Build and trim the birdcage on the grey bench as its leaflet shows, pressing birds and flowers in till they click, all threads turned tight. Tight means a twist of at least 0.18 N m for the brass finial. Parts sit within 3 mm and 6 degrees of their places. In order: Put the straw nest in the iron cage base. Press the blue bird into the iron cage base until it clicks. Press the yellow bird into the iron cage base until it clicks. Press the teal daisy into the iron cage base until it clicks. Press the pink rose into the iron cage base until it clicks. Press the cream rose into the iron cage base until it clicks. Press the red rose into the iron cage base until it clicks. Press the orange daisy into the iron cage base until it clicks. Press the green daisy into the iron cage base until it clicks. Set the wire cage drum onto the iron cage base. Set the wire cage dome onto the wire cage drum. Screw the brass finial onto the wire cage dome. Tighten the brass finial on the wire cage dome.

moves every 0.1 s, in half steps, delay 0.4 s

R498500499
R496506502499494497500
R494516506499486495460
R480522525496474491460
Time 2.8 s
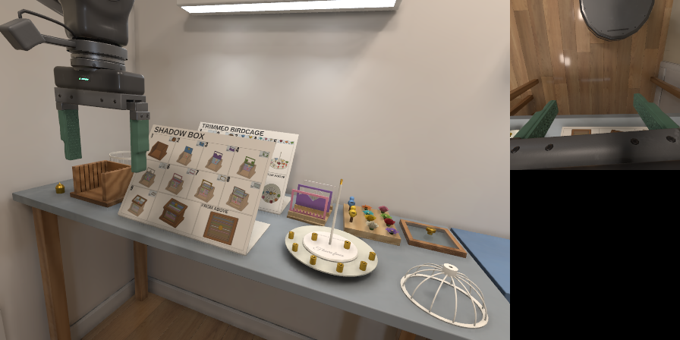C515 R446526342500600500404500530110e384425288

R461524553495464485460
R443522571494460482472
R436518578495464485500
R437514581496466488500
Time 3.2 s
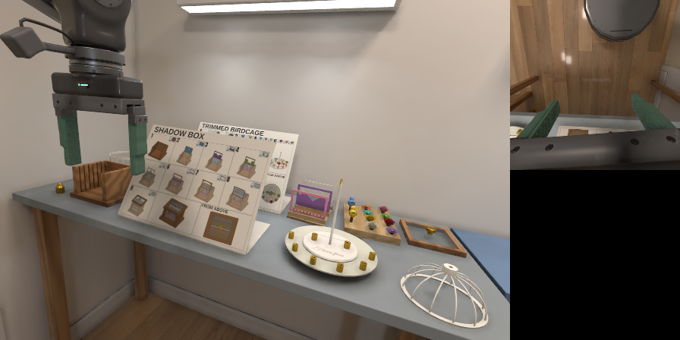C515 R445528343503600499403503522093e384425289

R437512581497464486500
R436512583496460484500
R437510584494454482500
R439510585493450481500
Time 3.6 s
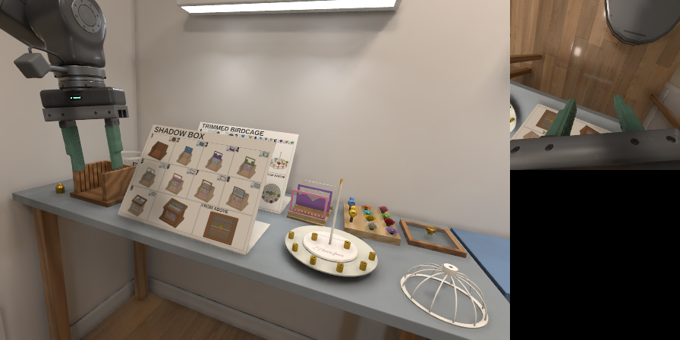C515 R433533359515599497401515494054e382425295

R438510582492446479500
R438510582492444479500
R437508584494444480500
R439508585494444480500
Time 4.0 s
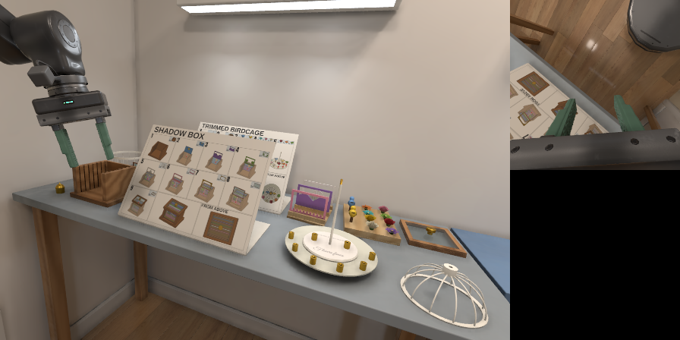C515 R420535378529596499411526461054e379427305

R438508586493442477500
R436510585493442477500
R436508585493442477500
R436508585492442479500
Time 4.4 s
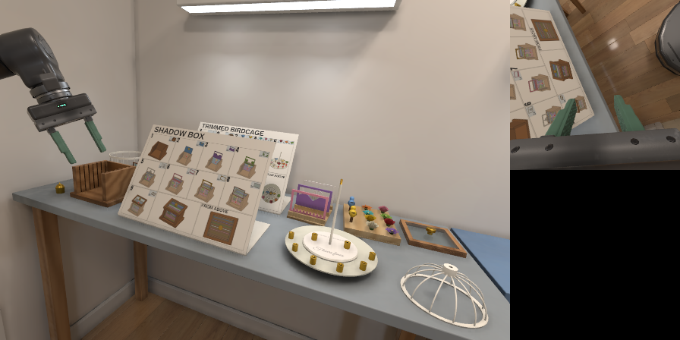C515 R406538397543590508441534427054e373431317

R436508585492442479500
R436508585493444477500
R436508585495444478500
R435508587494444480500
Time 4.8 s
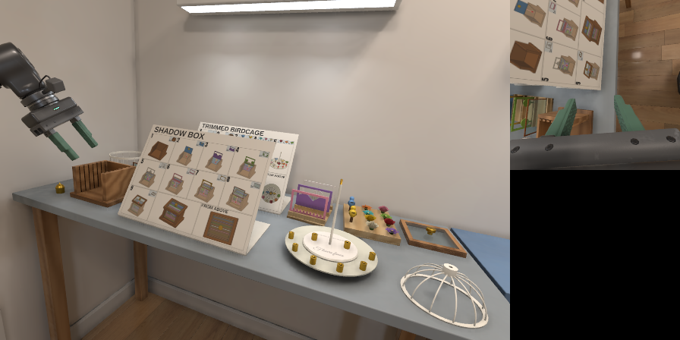C515 R392540416551583523484535408054e365437328

R434506586494446480500
R435508584494452482500
R435508584493456484500
R435510584495460485500
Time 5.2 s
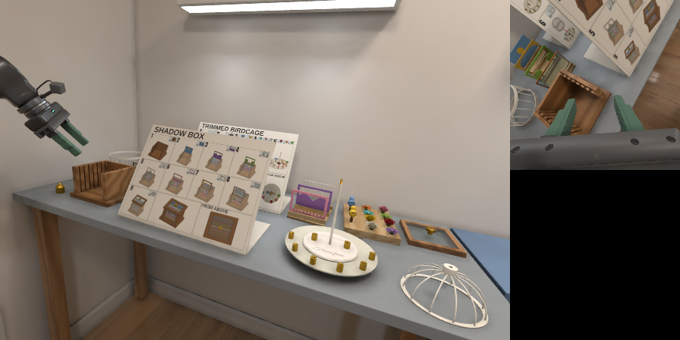C515 R377542436551576540530528409054e358444338

R436512583497464486500
R438518582497462486500
R442524579496456484500
R455528562495460485500
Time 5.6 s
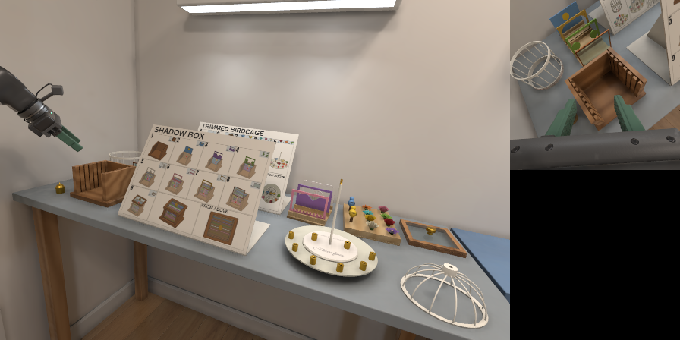C515 R362545455545572553563516424054e352453347

R475526537496468488500
R493516515500480493500
R502504504501492498500
hold
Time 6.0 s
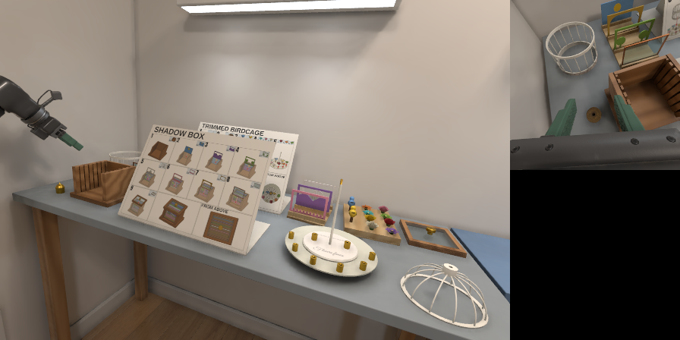C515 R348550473536570562584504447054e346465357

hold
hold
hold
hold
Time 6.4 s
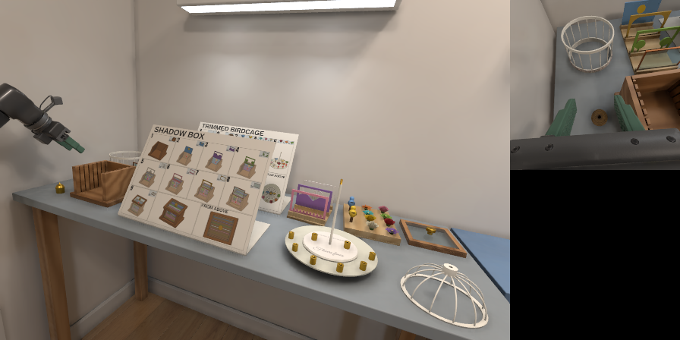C515 R346553476531569565590499457054e345469360

R505496496
hold
R502496497
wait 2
R502512497500504500500
R502532497500508500500
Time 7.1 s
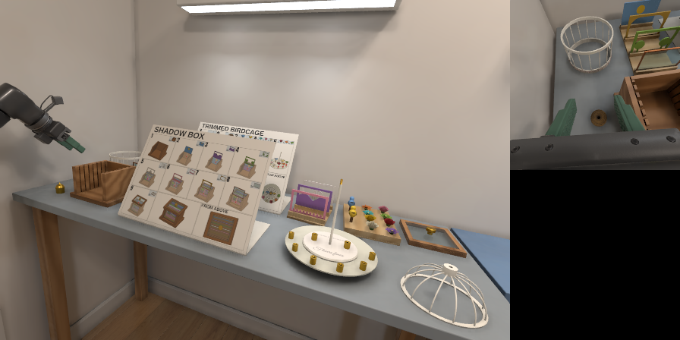C515 R346553476531569565590500457054e346469360

R501556498500516500500
R501574498500524500500
R501580498500526500500
R502578497500526500500
R502560497502520501500
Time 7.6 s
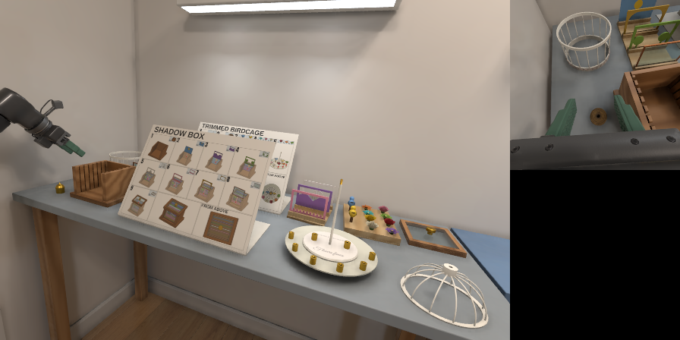C515 R346556476533569564589500455054e345471361

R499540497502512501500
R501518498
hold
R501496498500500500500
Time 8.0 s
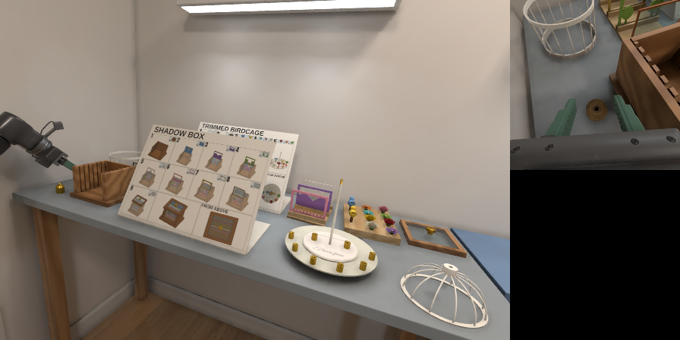C515 R346574476544570556579499439054e340485368

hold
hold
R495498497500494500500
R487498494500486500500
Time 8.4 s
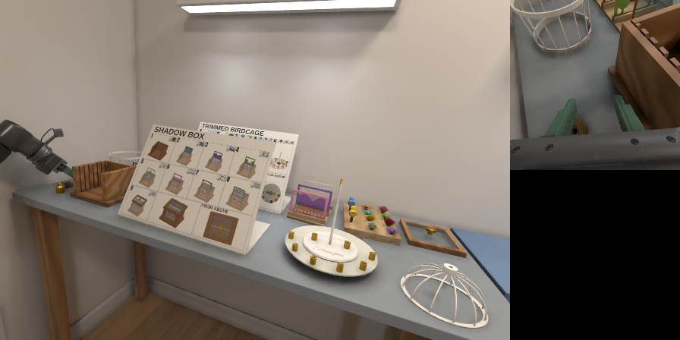C515 R346580476547569554575500434054e339490370

R482496496500478500500
R477498495500472500500
R475498494500468500500
R475496494500466500500
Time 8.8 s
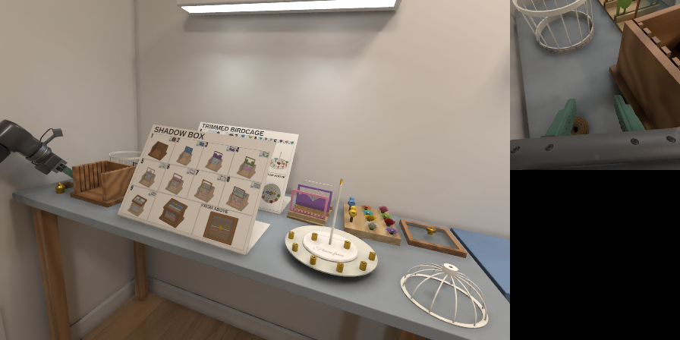C515 R346580476546570555577500436054e338490370

R475498494500466500500
R474498493502468501500
R476498493501476503500
R483498494499484502500
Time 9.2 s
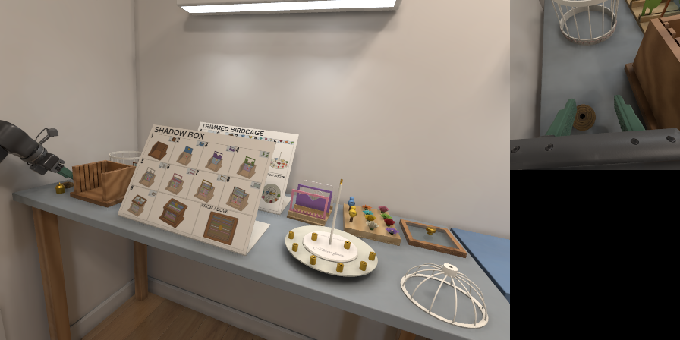C515 R340579475533569564589499455054e340485368

R490498496500490500500
hold
hold
hold
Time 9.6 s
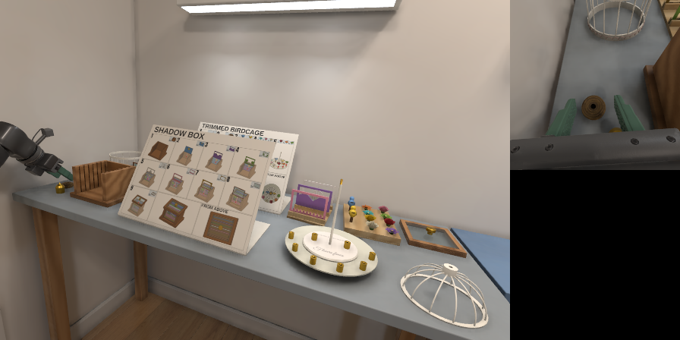C515 R335579475519569569596500473054e343481367

R504512505
R507528511
R507532511
R505526508
R502514504
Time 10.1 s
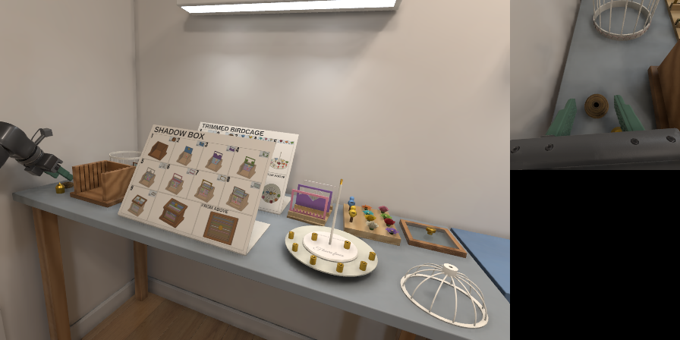C515 R334580474516569570597500477054e343480367

hold
hold
R501496498500500500497
hold
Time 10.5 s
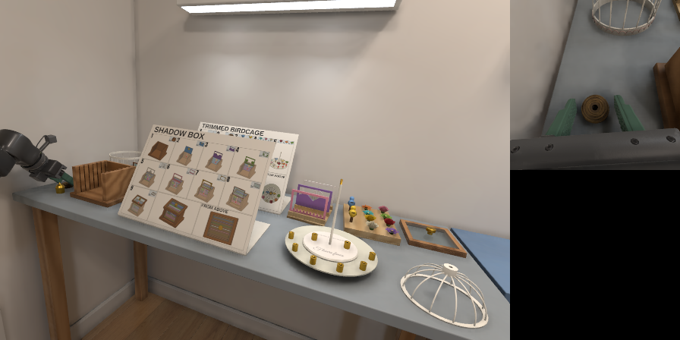C515 R335586477516569570597500477054e343486370

hold
R499498497502500501497
hold
R502498497500500500497
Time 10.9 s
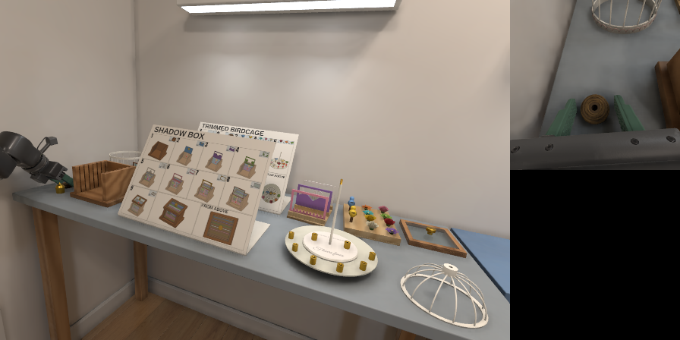C515 R335587477517570570597500477054e343487370

hold
R501496498500500500497
hold
R501498498500500500497
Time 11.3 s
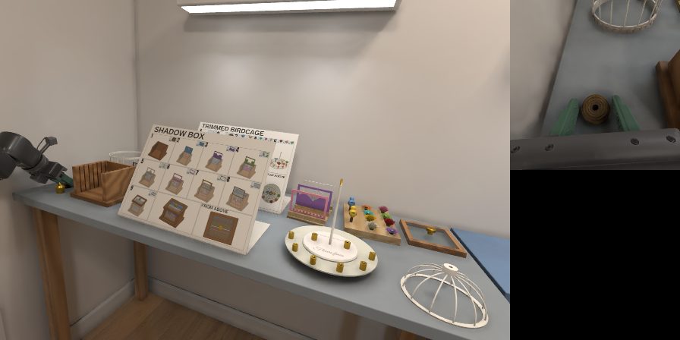C515 R334587477516569570597500477048e343487370

hold
hold
hold
hold
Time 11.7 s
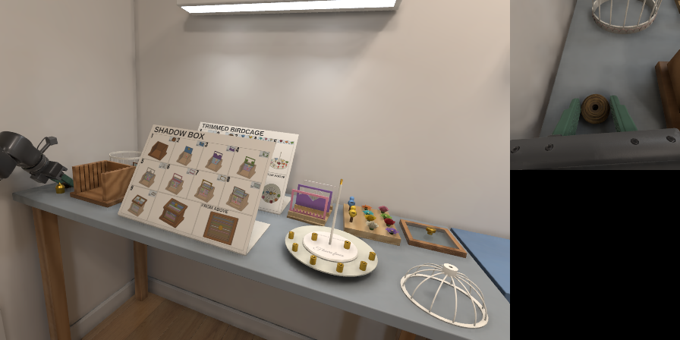C515 R335587477516570570597500477042e343487370

R502476497
R503454495
R510428487
R521412480
R534404467
R545412457
R554420451
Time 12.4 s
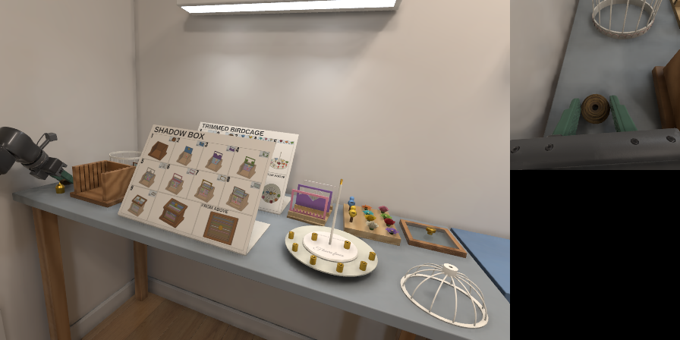C515 R335582477516569570597500477042e344483368

R559428445
R563432440
R564436438
R566440437
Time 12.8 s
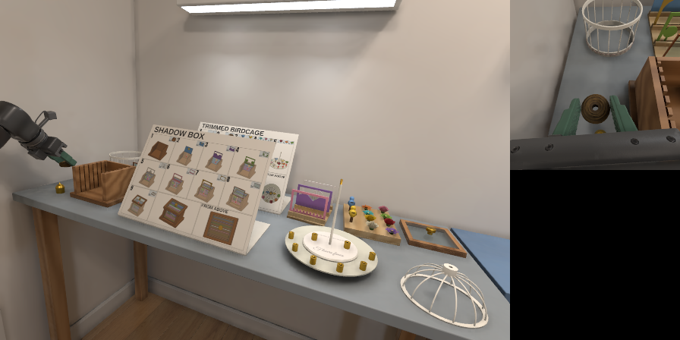C515 R341563471516569570597500478042e348467359

R566442437
R566440437
R566440437
R565440436
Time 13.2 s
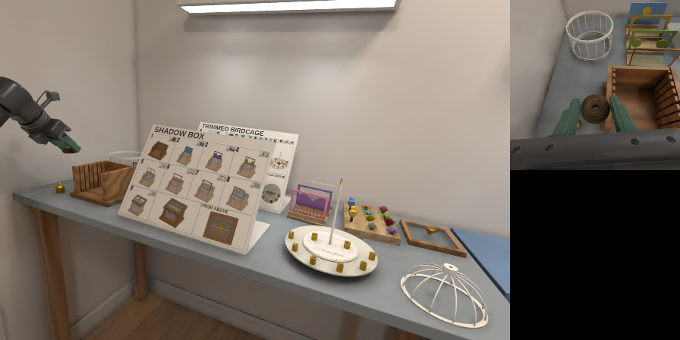C515 R353549460516569570597500477042e357451347

R565440436
R565440436
R566442437
R565442439
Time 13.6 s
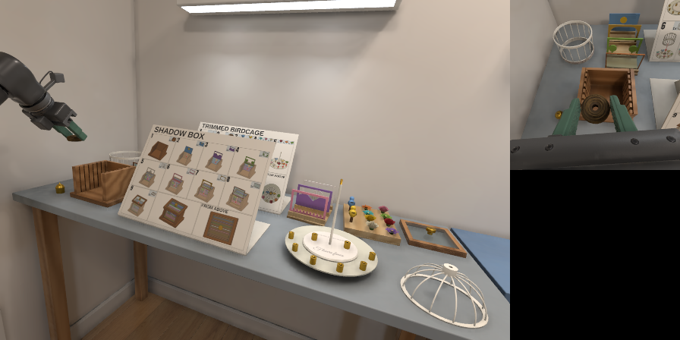C515 R367536446516569570597500478042e365439332

R561444441
R548454452
R531468468
R517486484
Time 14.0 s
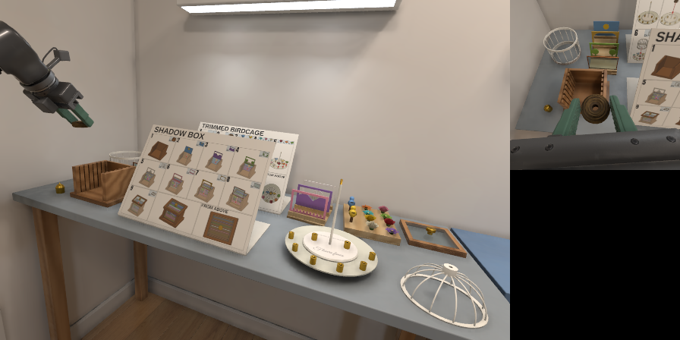C515 R383522431516569570597500478042e371430314

hold
hold
R500498500
hold
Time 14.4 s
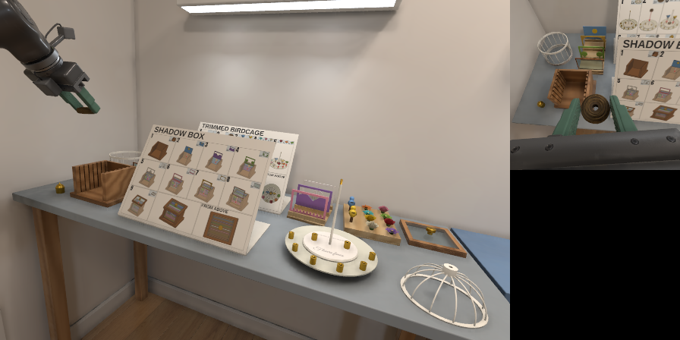C515 R393512420516569570597500478042e374426300

hold
B503496500
B508489500
B514482500
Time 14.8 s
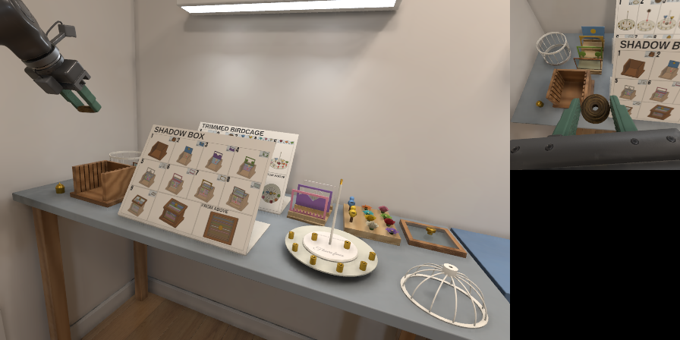C515 R394512420516569570597500477042e374426300

B520475500
B525468500
B529462500
B533457500
B536453500
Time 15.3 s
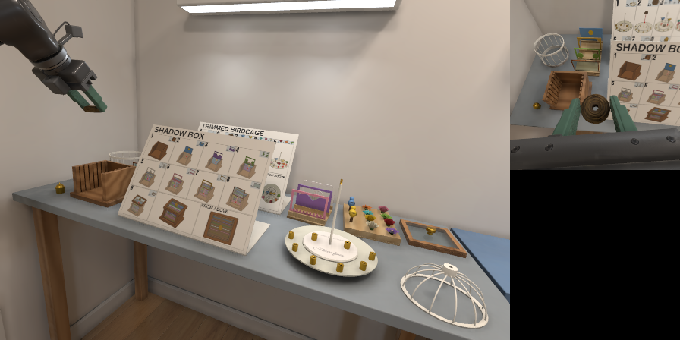C515 R397511421517569570597500477042e379426302

B539450500
B540448501
B541446501
B541446500
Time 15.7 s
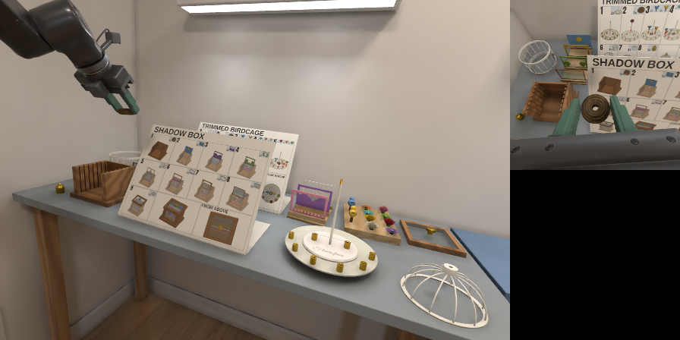C515 R415511428517569570597500477042e398426309

B541448500
B539450500
B536453500
B533457500
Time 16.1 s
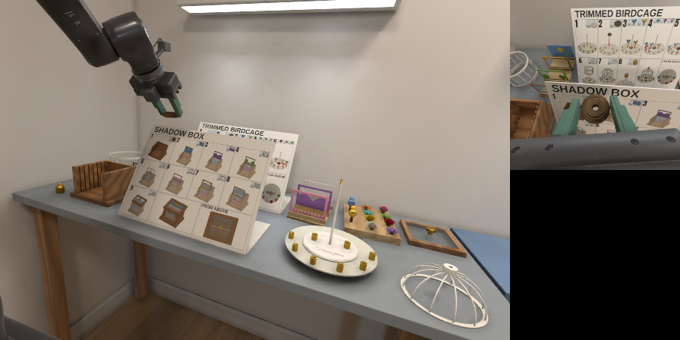C515 R445512439516570570597500477042e425426319

B529462500
B525468500
B520474500
B514481500
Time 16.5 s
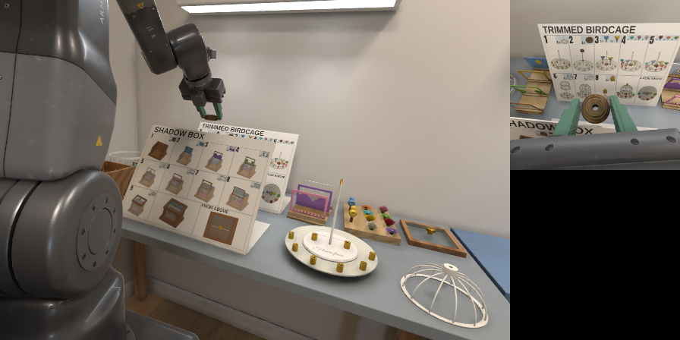C515 R469512448516570570597500477042e452426329

B509489500
hold
hold
hold
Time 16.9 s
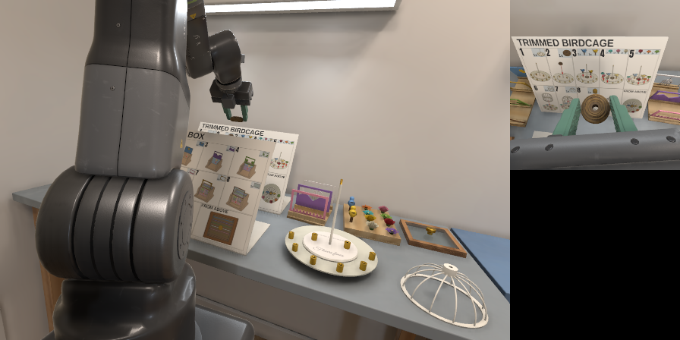C515 R489512456516570570597500477042e469426335

hold
hold
hold
R501498498
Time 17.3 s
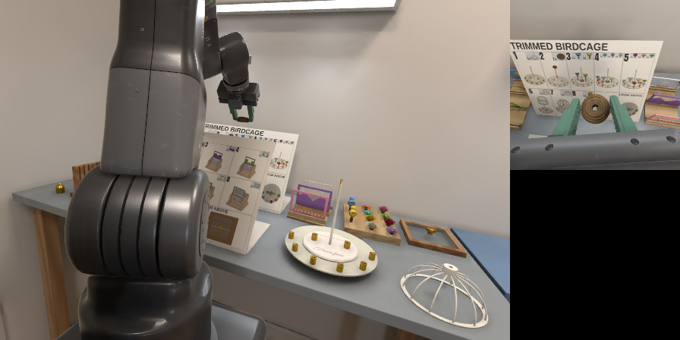C515 R492512457516570570597500477042e472426337

R503490495500506500500
R511480490500512500500
R530482474500522500500
R551490454500530500500
R570498439500532500500
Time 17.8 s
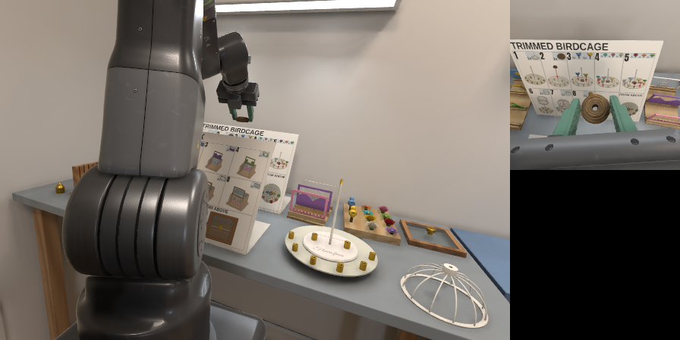C515 R492512457516570570597500477042e472426337

R579506431500532500500
R572510436500534500500
R561510446501536498500
R555512452501536498500
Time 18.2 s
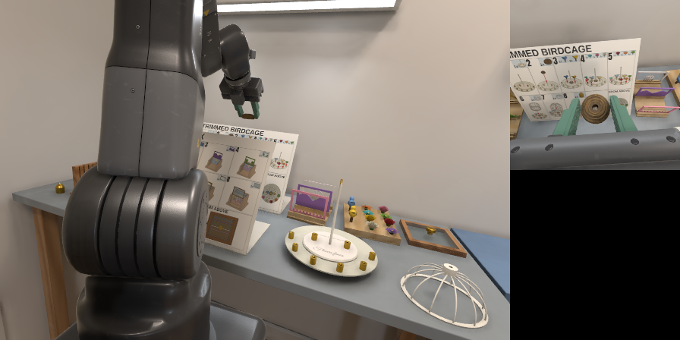C515 R497509453525570567594500465042e473425332

R554516451500536500500
R555518449500536500500
R555518449498536499500
R555520449498536499500
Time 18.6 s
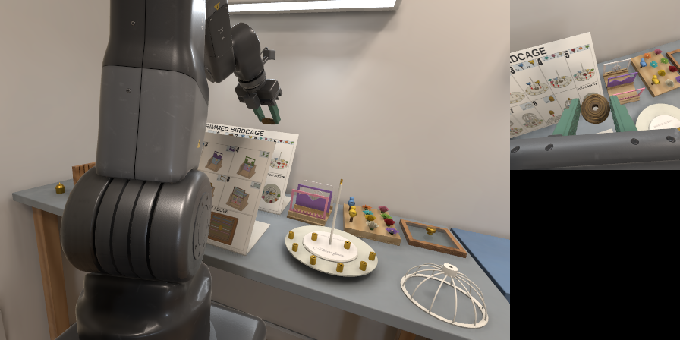C515 R514510438543569558580500440042e474424327

R556524447500536500500
R558528444500536500500
R560530440500534500500
R564536438500534500500
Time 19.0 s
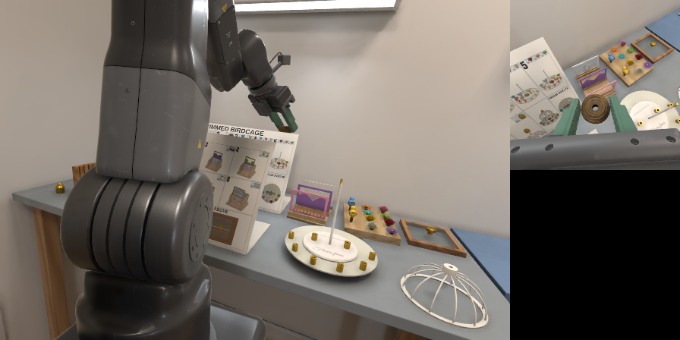C515 R526514427557569544561500421042e475425327

R566540435498536499500
R567542433498536499500
R564538438501532498500
R550532449500524500500
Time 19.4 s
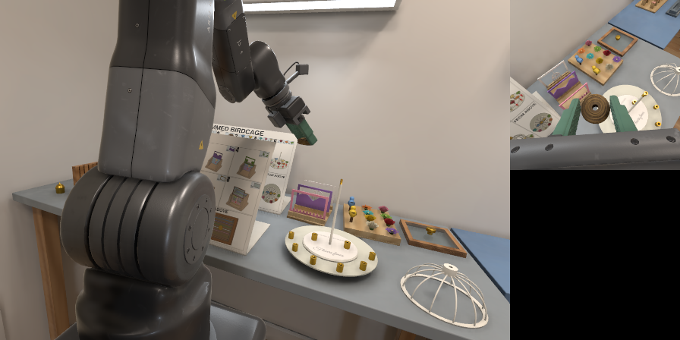C515 R537519416566570529541500409042e477425330

R534522464498516499500
R516510482
R503502495500502500500
R498498499
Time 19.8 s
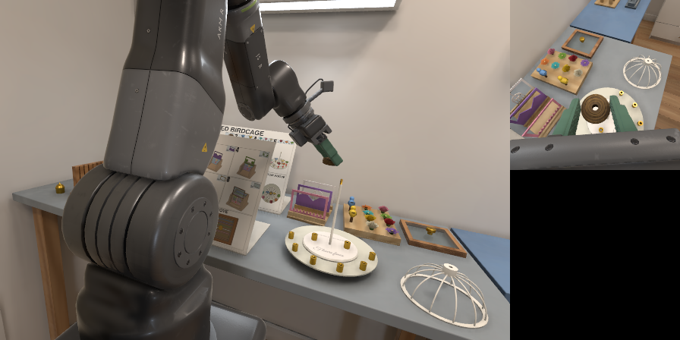C515 R552528402571570511515500401042e482426336

hold
hold
hold
R497500501
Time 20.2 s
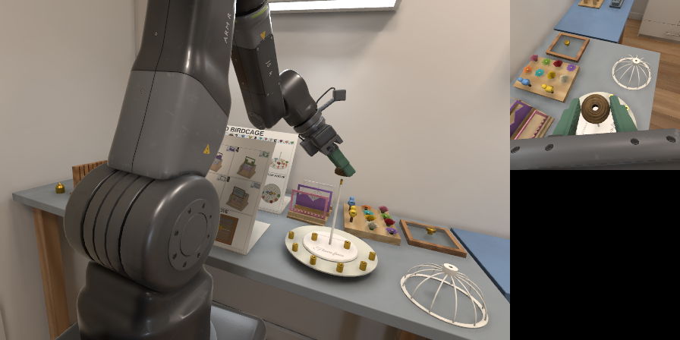C515 R558533395572570504505500400042e485427338

R496502502
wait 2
R498498499
hold
R499502497
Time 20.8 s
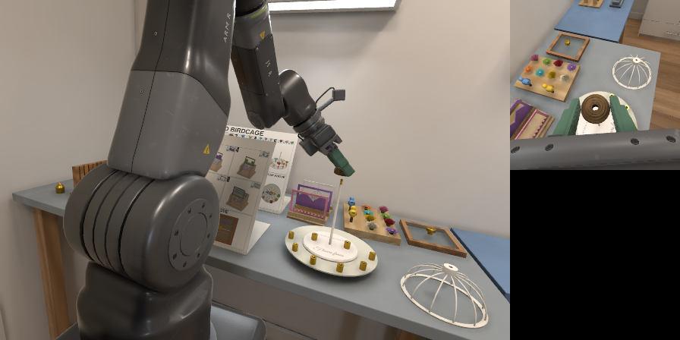C515 R558533396572570504505500400042e484427338

R499508497501502498500
R499514497
R498520499
R498526499
R498534499
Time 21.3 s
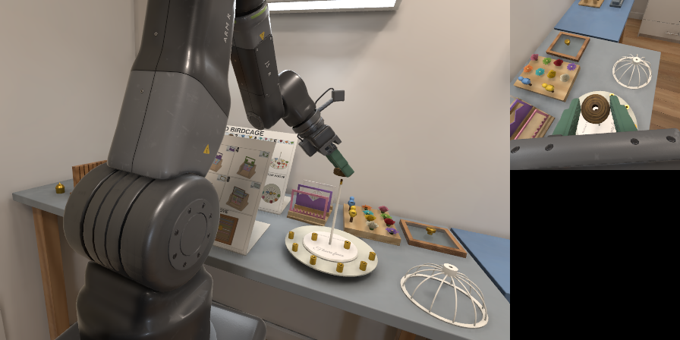C515 R557533395572569504505500400042e485427339

R500544500
R501556498
R501564498
R498568499
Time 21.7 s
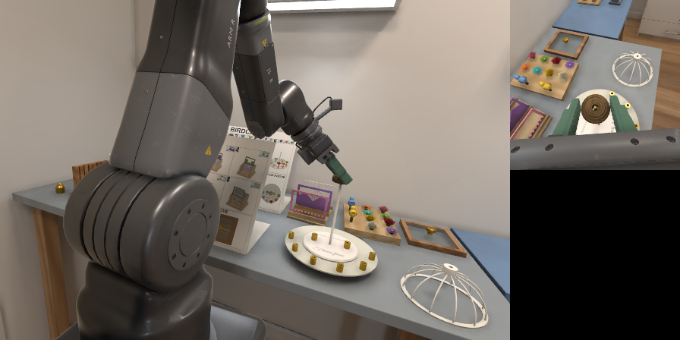C515 R557538395572569503504500400042e486428342

R498568499
R498566499
R500566500
R501566498
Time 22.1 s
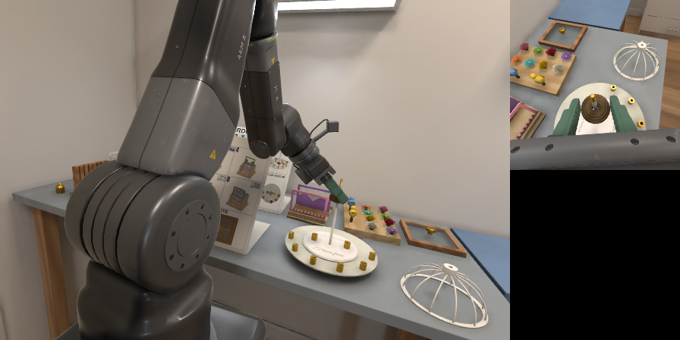C515 R558551396572569503504500400042e493432351

R498562499
R498552499
R498542499
R499532497
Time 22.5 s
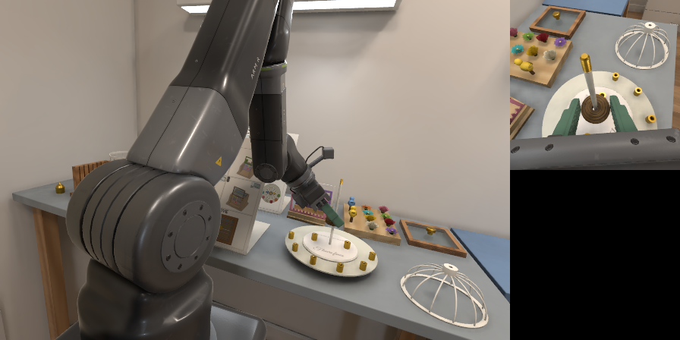C515 R558566396572569503504500400042e502440363

R498520499
R498506499
hold
hold
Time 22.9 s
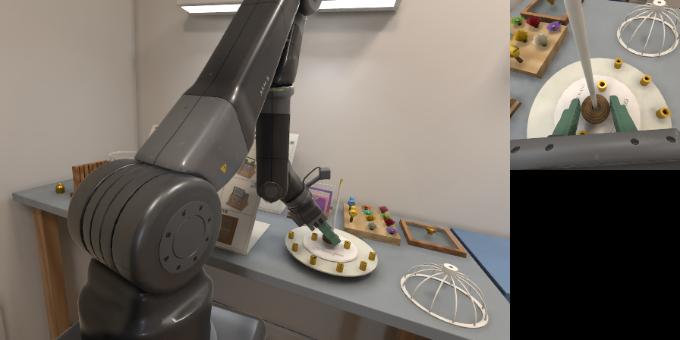C515 R557578396572569503504500400042e509448372

R498500499500500500509
hold
hold
hold
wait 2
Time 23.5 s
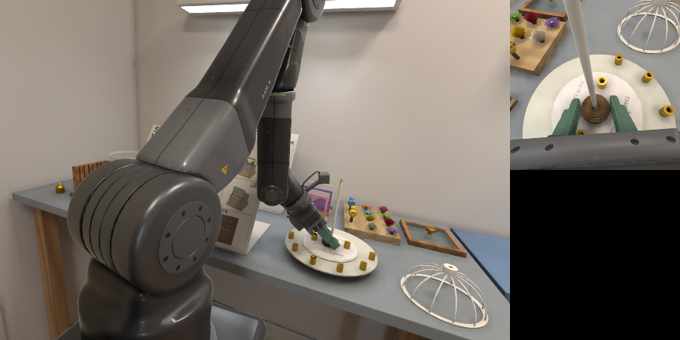C515 R557579396572569503504500400042e511451374

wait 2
R492480498
R483458497502502501500
R471434498507510504500
R464418501512520507500
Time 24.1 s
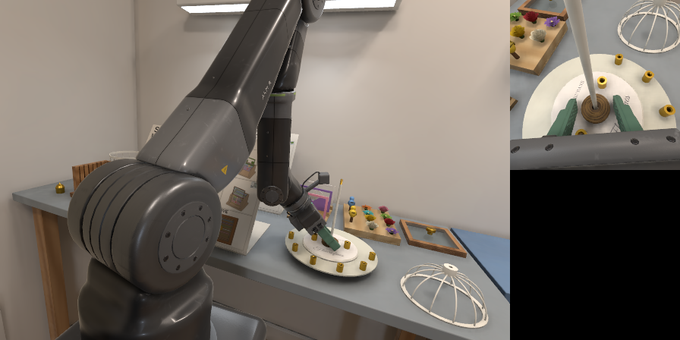C515 R557580396572569503504500400051e511451375

R463414508514530511500
R466420517518538513497
R473436528523544516500
R483452539525548520500
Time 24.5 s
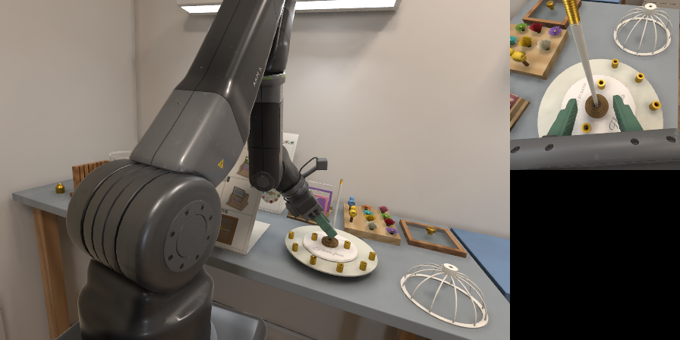C515 R554571396571570502501503400051e503444369

R500470549524552522497
R518486555524554522500
R536498564527552521497
R551504571528550519500
